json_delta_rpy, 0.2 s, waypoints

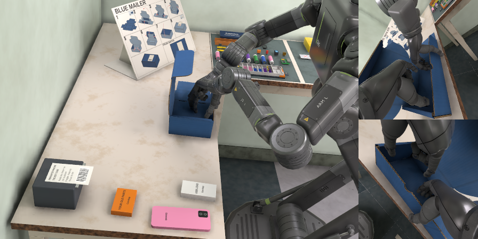R 411 -58 841, -9 -2 -100, 94 34 -9, 64, tips 15 7 124, 21 87 126, 4 86 125, -12 86 122, -28 88 109. L 428 37 903, 31 -2 -95, -36 92 -14, 57, tips 15 2 124, 15 -96 126, 6 -44 75, -10 -40 66, -22 -39 60. Base. Camera 496 1343 1694, 0 -84 -55, -99 -6 9

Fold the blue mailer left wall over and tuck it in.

{"right": {"position": {"x": -6.0, "y": -5.8, "z": -17.8}, "rotation": {"roll": -1.8, "pitch": 3.2, "yaw": -0.4}, "grip": 0.68, "thumb": {"thumb_x": 0.1, "thumb_y": -0.3, "thumb_z": 0.0}, "index": {"index_x": 0.0, "index_y": -8.2, "index_z": 0.3}, "middle": {"middle_x": -1.8, "middle_y": 9.0, "middle_z": 1.7}, "ring": {"ring_x": 0.1, "ring_y": -0.3, "ring_z": 0.0}, "little": {"little_x": 0.1, "little_y": 0.0, "little_z": 0.0}}, "left": {"position": {"x": 9.5, "y": -4.4, "z": -29.7}, "rotation": {"roll": 0.5, "pitch": 7.4, "yaw": 5.8}, "thumb": {"thumb_x": 0.1, "thumb_y": -0.1, "thumb_z": 0.0}, "middle": {"middle_x": 0.0, "middle_y": 0.1, "middle_z": 0.3}, "ring": {"ring_x": 0.0, "ring_y": -0.2, "ring_z": -0.2}, "little": {"little_x": 0.2, "little_y": 0.1, "little_z": 0.0}}, "base": {"forward": 0.0, "left": 0.1, "turn_left": 0.0}}
